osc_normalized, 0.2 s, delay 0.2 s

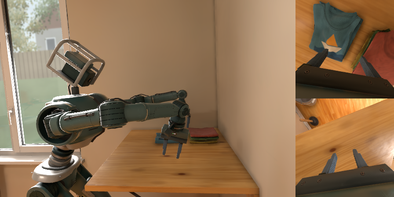R 497 -121 104, -21 17 -96, -96 12 24, 50. L 544 411 101, -14 -4 -99, 98 16 -14, 100. Base. Camera 530 -1054 451, -13 99 -11, 99 12 -6

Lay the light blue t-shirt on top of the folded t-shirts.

[0.000, 0.000, 0.000, 0.000, 0.000, 0.000, 0.09, 0.005, -0.115, -0.001, 0.007, -0.001, -0.010, -0.82, 0.011, 0.089, 0.012]
